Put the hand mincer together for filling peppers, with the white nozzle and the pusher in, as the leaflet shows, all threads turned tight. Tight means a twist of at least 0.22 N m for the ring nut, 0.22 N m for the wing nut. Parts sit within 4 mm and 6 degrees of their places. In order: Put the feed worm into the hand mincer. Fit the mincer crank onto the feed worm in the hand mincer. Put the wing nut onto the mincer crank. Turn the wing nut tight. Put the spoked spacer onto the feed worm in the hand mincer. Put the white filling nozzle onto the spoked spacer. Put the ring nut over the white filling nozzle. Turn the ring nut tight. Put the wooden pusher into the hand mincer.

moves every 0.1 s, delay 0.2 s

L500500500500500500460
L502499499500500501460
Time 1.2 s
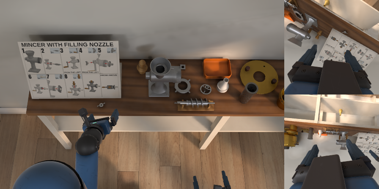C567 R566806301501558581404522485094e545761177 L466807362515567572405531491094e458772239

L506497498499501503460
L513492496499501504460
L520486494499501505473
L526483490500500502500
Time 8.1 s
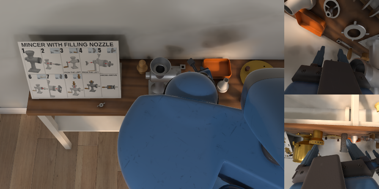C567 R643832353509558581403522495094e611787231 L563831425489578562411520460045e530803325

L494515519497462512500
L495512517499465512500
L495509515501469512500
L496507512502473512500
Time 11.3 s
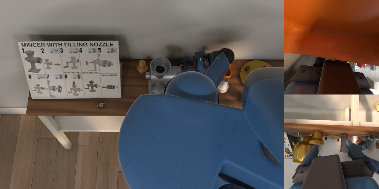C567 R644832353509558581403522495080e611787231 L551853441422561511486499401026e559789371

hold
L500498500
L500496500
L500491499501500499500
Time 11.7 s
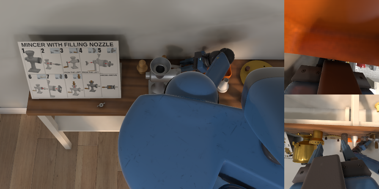C567 R644832353509558581403522495062e611787231 L551853441422561511486499401026e559789371

L501485496502500499500
L504483491505499496500
L508485485509498491500
R496500502499497500500 L510487477513496488500
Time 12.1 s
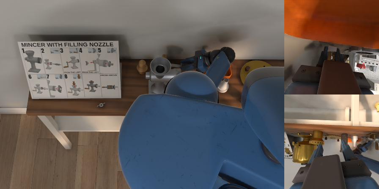C567 R644832353509558581403522495062e611787231 L552848440424564513486504401026e556792366

R488502507498493500500 L511488470515494485500
R476504516496486500500 L510488464517491483500
R462507526493476500500 L507486458520486482500
R452507532491469500500 L500485454520481483500
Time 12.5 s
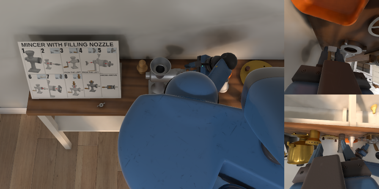C567 R636834358496562579405522478062e615789234 L557842425441577524502531405026e547800349

R447507534491466500500 L492486452518477485500
R445507534491464500500 L481489452512480487500
R445506533492463501500 L472492456504488488500
R445504531492463502500 L466491465497500490500
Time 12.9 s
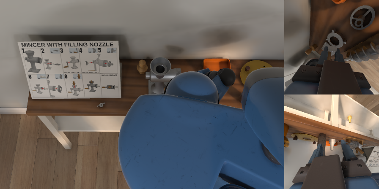C567 R616837371465570562424517437062e626799256 L554837406451583527534547419026e533803329

R445502530493462503500 L465488475491514494500
R447501529493463504500 L468484485488525498500
R452500527493465505500 L474482493489531501500
R461498521495471505500 L481485497492528502500
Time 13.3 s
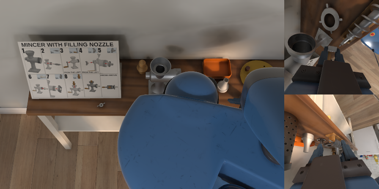C567 R592839384437573526469507405062e629802289 L540831394466590525524534409026e524801312

R474497514497481504500 L487490499495520502500
R486497507498490502500 L493493499497511501500
L498496498499505501500
R500499500500499500500
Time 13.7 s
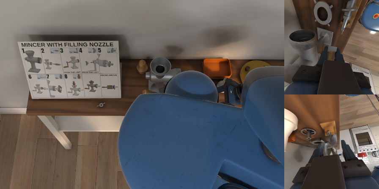C567 R579838391429571501499500400062e627797311 L533827394473592527494526404026e525800307

hold
hold
hold
R498503500
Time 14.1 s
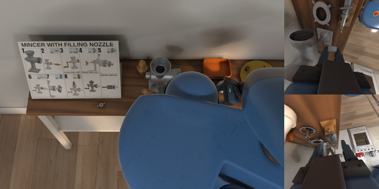C567 R579838391429571500500500400062e627797311 L534826393473592527492526404026e525800307

R496507500
R493512499
R490516499
R489518500
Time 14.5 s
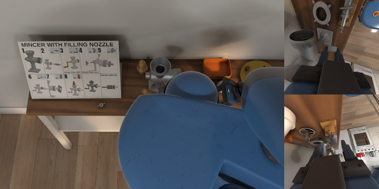C567 R578841391429571500500500400062e626797312 L534826394473592527492526404026e525800307

R490517501
R492514500
R493511499
R495508500
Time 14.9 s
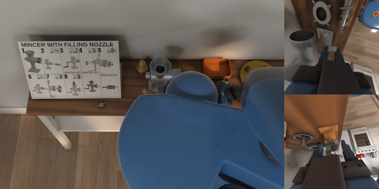C567 R573849391429571500500500400062e625797313 L533826394473592527492526404026e525800307

R497505500
hold
hold
hold
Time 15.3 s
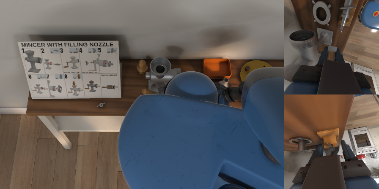C567 R572851391429571500500500400062e624797313 L534826394473592527492526404026e525800307

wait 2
R500500500500500500460
R500500500500500500460
R500499500500500500460
hold
R500500500500500500460
R500500500500500500460
R500500500500500500490
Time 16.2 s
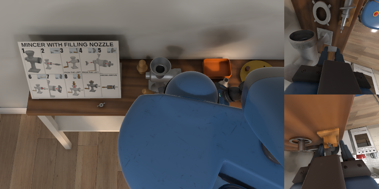C567 R572851391429571500500500400044e624797313 L534826394473592527492526404026e525800307

R500500500500500500490
R500499500500500499490 L499499500501498501500
R500498500501500497500 L499499499503495500500
R500496500504500494500 L500499497506490499500
R501493500508499490500 L499499496510485499500
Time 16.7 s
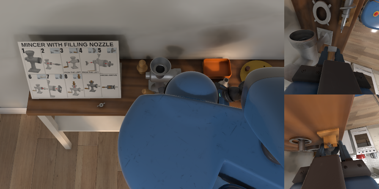C567 R572851391430572500500500400044e624797313 L533826393472592528496528404026e525799306

R500490501514498488500 L499499496511485499500
R499490501521497488500 L499499497508489499500
R500489502526495490500 L500498498505494500500
R500490502528493491500 L500499499
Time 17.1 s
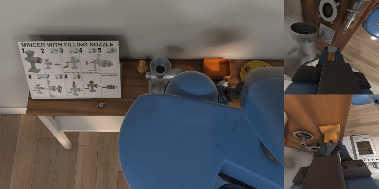C567 R572848392442580512503517401044e623799305 L533826392468589533514539409026e521798302

R499491502529492492500
R499492502529491493500
R499492502529490494500
R498493502530490495500 L500499500500499500500
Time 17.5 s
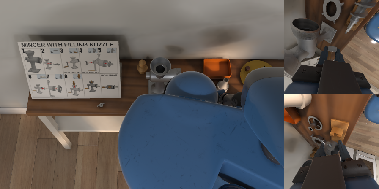C567 R571844393450577540518555418044e625802291 L533826392466588535517542411026e520798302

R499494501530489496500
R499494501529488497500
R499493500527489499500
R499492500523491501500
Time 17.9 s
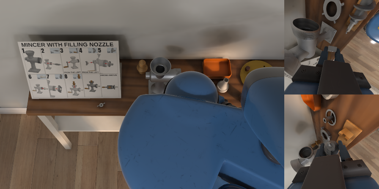C567 R571842393446557563534582454044e629803280 L533826392466588534518542411026e520798302

R500491501519493503500
R504485504517494505500
R508477509516495508500
R513470519514496506500
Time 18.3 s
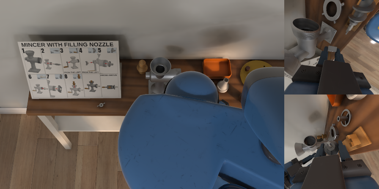C567 R570838394437533570535593488044e630803278 L533826392466588534518542411026e520798302

R518466530512497502500
R519464536509498501500
R518464537506498502500
R513471529503499504500
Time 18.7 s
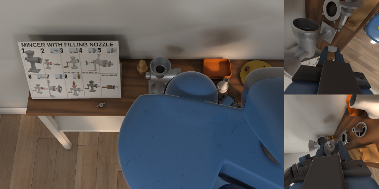C567 R577825404431515571530595509044e628803286 L533826392466588534518542411026e520798302

R507479519501500505500 L500499499
R503488509500500504500
hold
hold
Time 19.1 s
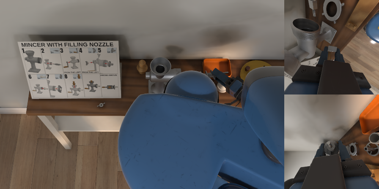C567 R582815416429509570525596513044e628802295 L533826392466588534518542411026e520798302

hold
hold
hold
hold
hold
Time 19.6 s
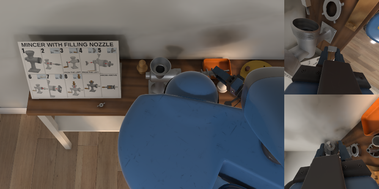C567 R582814416429509570524596512044e628802295 L533826392466588534518542411026e520798302

R499498499
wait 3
R501499499
R503499499 L502499500500501501500 B500500501
R504498499 L503499500 B499501503
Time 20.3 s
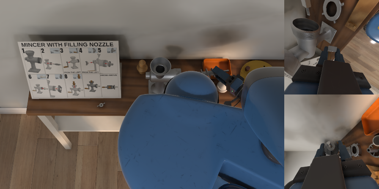C567 R582814416429509570524596512044e628802295 L533826392466588534518542411026e520798302

R505498500500501501500 L504499501 B499501505
R506499499 L505499501500501500500 B499502506
R508498499500501501500 L507500501 B499502507
R510498499500502501500 L508500502500502500500 B499502508
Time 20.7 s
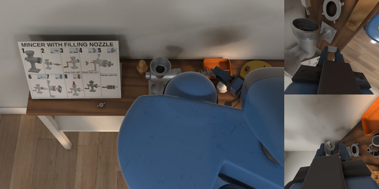C567 R582814415429509570524596512044e628802295 L533826392466588534518542411026e519798303

R511498500500502500500 L510499503 B499502509
R512499499501502500500 L511498503500502500500 B498502510
R514499499501503501500 L512499503500503500500 B498503512
R515499498500503501500 L513499503501503500500 B498503513
